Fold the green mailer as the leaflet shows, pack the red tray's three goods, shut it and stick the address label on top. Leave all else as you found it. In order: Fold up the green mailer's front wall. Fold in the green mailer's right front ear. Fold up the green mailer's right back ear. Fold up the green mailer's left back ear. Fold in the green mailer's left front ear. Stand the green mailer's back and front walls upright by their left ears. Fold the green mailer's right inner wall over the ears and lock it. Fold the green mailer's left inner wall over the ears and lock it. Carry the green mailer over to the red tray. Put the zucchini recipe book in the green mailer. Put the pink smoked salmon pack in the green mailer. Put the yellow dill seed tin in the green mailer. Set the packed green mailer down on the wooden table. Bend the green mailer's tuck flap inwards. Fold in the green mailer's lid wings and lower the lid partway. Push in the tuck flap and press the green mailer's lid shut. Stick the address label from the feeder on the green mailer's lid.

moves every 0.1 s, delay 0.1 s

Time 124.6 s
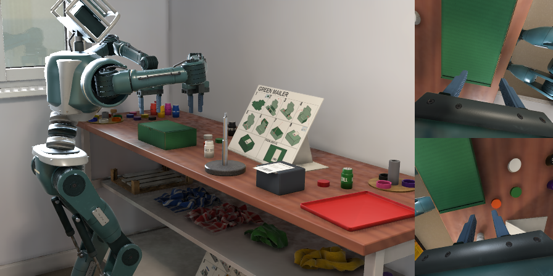C513 R488606843502600503582497558035e487557766 L435612870501600500418500443068e383542922

R534483462514494490500 L480493550501500501460e454504519
R537483465516493489500 L479493550501500500463e453504515
R538482465516494489500 L479492551e454507512
R537481464516494489500 L479492551e456509509
R537480464516494488500 L480492552e458510506
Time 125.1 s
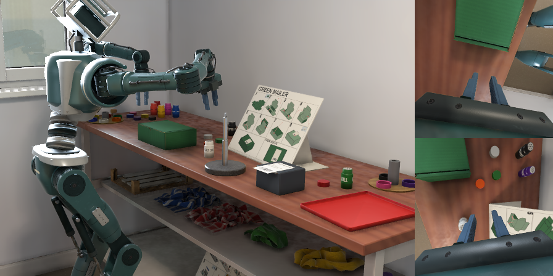C513 R506596821517594530572467561035e481560732 L423608898500600500417500444023e357546932

R537480464516494489500 L480492551e463510503
R537481464516494489500 L480493551501501501500e467509501
R537481465516494489500 L480493550e472510500
R536480465516494489500 L480493549e475509499
R535480465515494489500 L481493547500500500500e480506498
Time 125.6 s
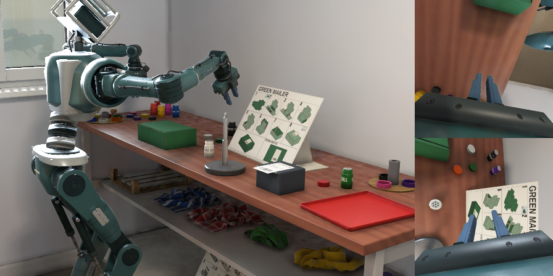C513 R527586801530575560555435553035e467564710 L411603925500600500417500445013e337552934

R534480465515494489500 L482493546e484505498
R534479465516494488500 L482492546501501500500e487504498
R533480466515494489500 L483493542
R533480466515494489500 L490496525
R530481468514494489500 L497499508
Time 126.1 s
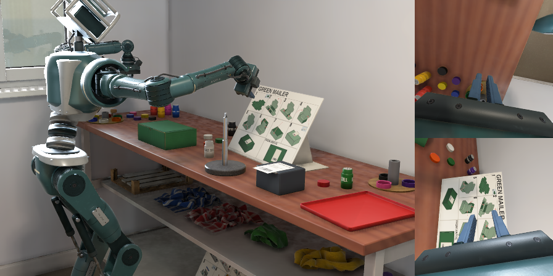C513 R546574782534547582534413535035e461566704 L400599950500600500416500445013e328555932

R519489480509496493500
R506496494
R500499501
hold
hold
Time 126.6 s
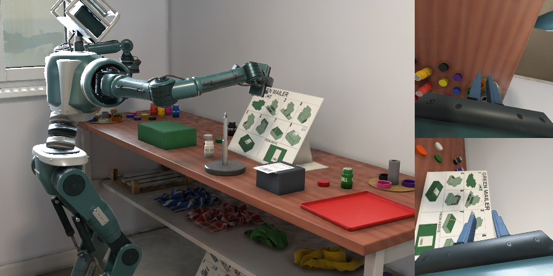C513 R554569773533531589523406524035e464567707 L399599952500600500416500445013e328555932

B499497499
B496493497
B493488494
L500499499 B490484492
B488479490
